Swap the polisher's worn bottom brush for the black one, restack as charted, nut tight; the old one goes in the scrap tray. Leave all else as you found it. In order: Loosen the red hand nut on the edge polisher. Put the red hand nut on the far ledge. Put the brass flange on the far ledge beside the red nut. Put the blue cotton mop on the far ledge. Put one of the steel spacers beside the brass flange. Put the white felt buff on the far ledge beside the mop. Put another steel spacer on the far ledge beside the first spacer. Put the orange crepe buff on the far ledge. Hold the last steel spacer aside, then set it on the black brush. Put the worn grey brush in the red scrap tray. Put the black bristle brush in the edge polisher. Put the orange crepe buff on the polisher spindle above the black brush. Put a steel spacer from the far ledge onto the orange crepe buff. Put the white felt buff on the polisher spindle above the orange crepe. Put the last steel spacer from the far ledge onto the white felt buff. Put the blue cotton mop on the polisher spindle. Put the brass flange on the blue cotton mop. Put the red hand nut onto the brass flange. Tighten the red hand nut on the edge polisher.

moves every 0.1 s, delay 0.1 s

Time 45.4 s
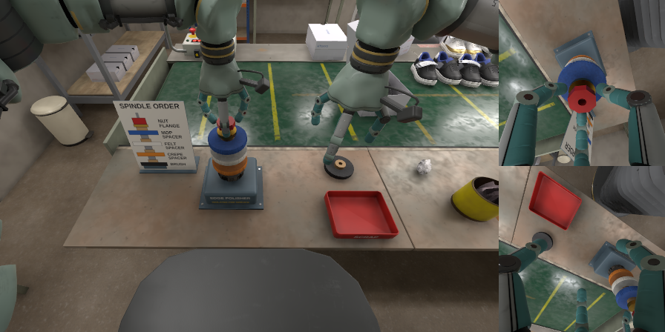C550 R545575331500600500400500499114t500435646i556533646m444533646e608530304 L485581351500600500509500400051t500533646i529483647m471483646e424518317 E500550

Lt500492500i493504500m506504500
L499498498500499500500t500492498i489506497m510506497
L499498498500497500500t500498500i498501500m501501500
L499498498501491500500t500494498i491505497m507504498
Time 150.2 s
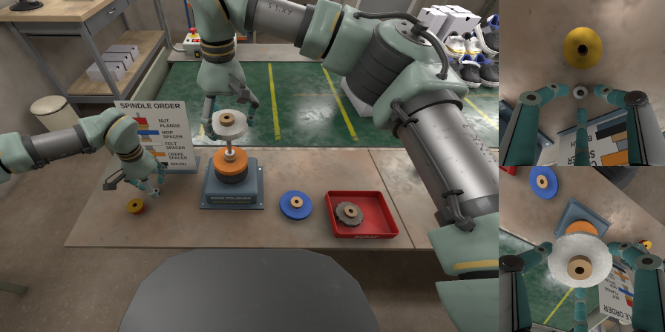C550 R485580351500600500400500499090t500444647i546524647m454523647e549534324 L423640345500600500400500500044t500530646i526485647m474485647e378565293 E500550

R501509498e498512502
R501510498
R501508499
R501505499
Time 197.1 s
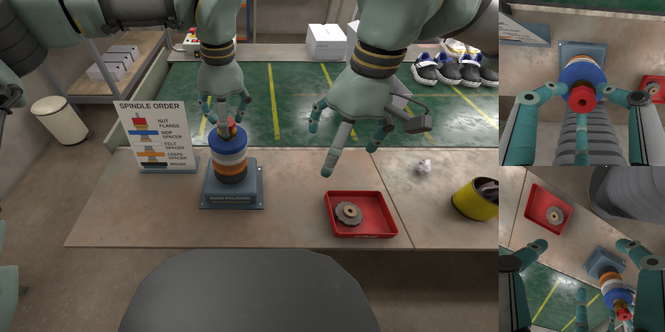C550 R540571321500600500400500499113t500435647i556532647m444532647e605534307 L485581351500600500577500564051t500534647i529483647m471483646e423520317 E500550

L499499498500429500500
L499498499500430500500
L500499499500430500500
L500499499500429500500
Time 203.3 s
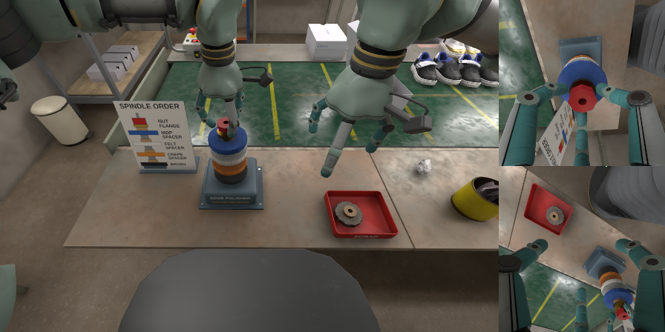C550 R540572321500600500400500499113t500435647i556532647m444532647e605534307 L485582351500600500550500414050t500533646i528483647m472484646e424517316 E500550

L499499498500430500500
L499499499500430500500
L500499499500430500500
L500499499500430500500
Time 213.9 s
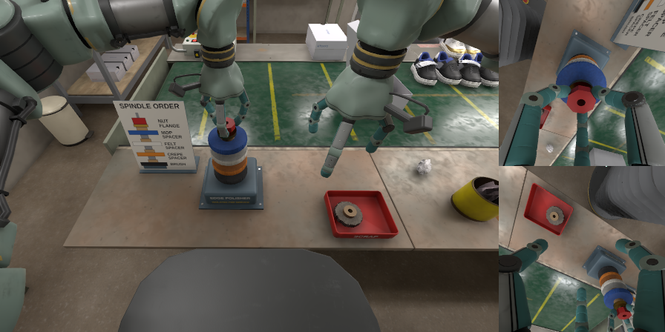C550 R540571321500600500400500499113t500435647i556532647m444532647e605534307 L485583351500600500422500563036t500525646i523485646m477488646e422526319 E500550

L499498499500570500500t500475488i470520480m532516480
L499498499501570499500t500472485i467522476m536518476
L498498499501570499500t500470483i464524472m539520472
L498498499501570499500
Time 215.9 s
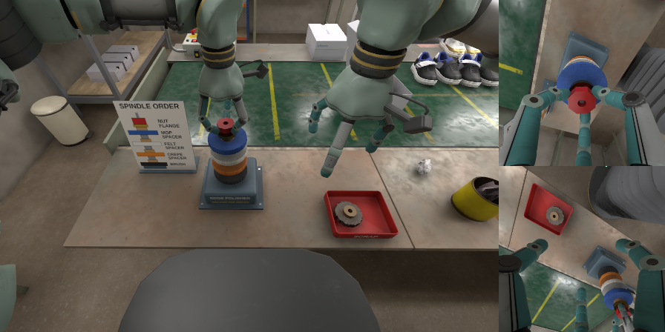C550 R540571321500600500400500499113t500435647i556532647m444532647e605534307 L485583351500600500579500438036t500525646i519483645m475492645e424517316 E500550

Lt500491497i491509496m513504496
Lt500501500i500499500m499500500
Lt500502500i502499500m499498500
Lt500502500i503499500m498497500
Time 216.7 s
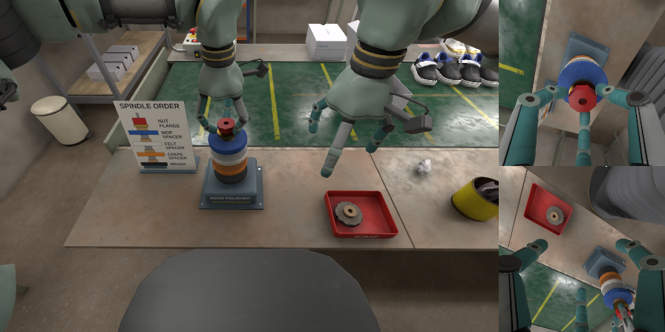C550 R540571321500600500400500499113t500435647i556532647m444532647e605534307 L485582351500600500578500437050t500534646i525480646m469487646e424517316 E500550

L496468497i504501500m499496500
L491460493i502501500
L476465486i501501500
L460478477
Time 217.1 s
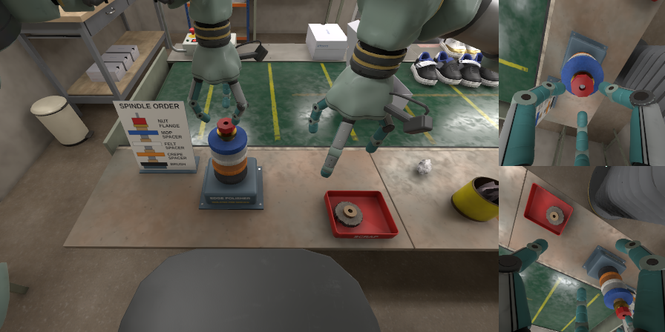C550 R540572321500600500400500499113t500435647i556532647m444532647e605534307 L483572350500600500578500437058t500537646i531481646m468482647e423512314 E500550

L444492470i501500500e444501478
L436500465e437507474
L433504463e436509468
L434504462
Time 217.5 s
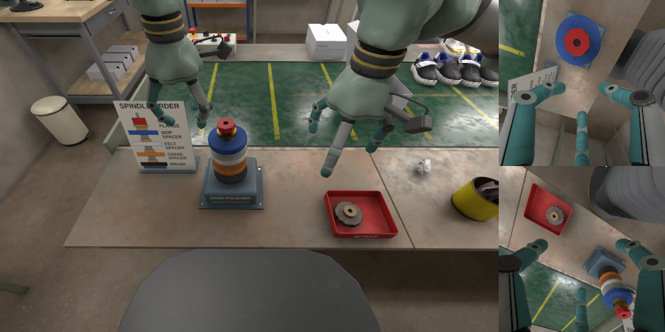C550 R540571321500600500400500499113t500435647i556532647m444532647e605534307 L465569340500600501578500437058t500537646i532481646m468482647e406510306 E500550

L436504463
L439503464
L446503468499500500500
L454503473
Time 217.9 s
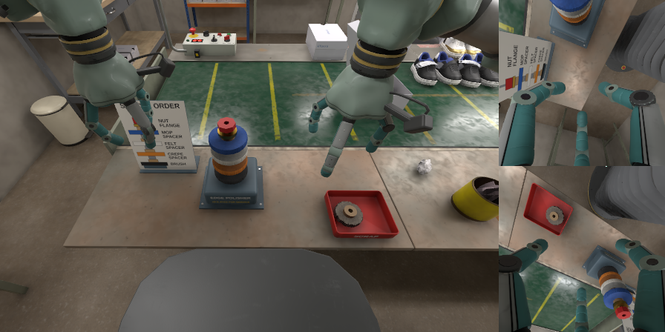C550 R540571322500600500400500499113t500435647i556532647m444532647e606534307 L442571328501600501578500437058t500537646i532481646m468482647e385513291 E500550

L467502481
L479501488
L491499493
L497499497
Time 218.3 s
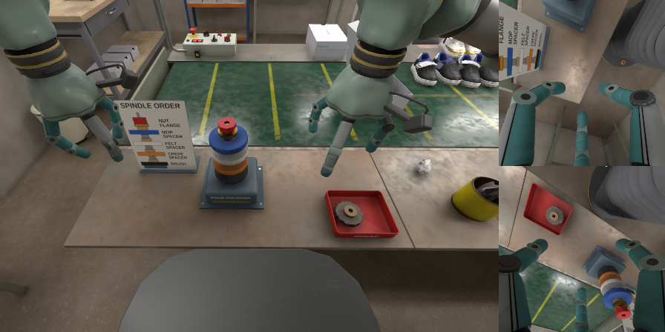C550 R540571322500600500400500499113t500435647i556532647m444532647e606534307 L431572322501600500578499437058t500537646i532481646m468482647e374517281 E500550

hold
hold
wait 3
L502498499
hold
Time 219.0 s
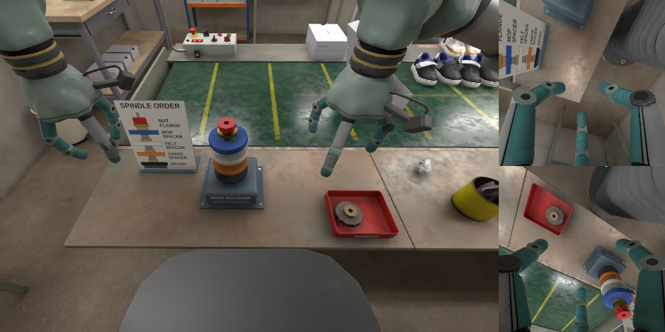C550 R540571322500600500400500499113t500435647i556532647m444532647e606534307 L430572322501600500578499437058t500537646i532481646m468482647e373517280 E500550

hold
hold
hold
hold
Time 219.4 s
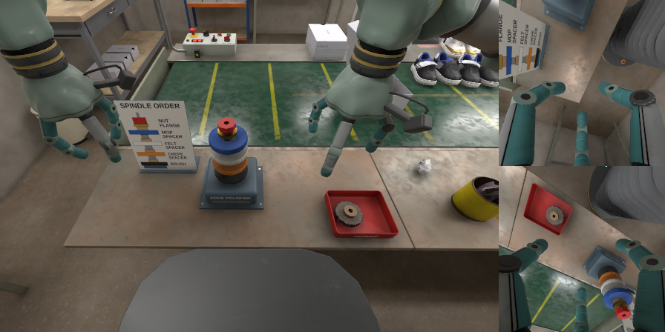C550 R540571322500600500400500499113t500435647i556532647m444532647e606534307 L430571322501600500578499437058t500537646i532481646m468482647e374517280 E500550

hold
hold
hold
hold
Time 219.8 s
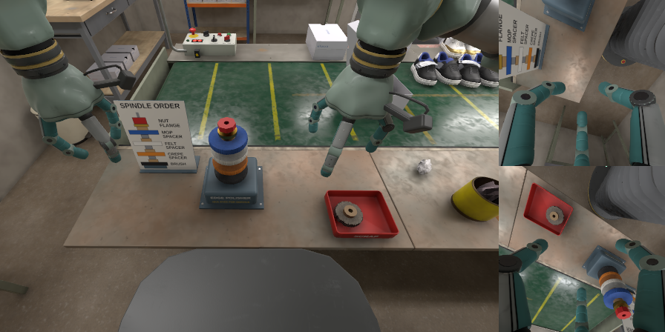C550 R540571322500600500400500499113t500435647i556532647m444532647e606534307 L430571322501600500578499437058t500537646i532481646m468482647e374517280 E500550

hold
hold
hold
hold
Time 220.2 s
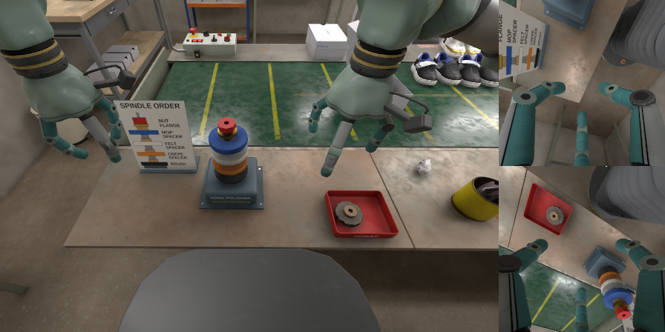C550 R540571322500600500400500499113t500435647i556532647m444532647e606534307 L430571322501600500578499437058t500537646i532481646m468482647e374517280 E500550

done
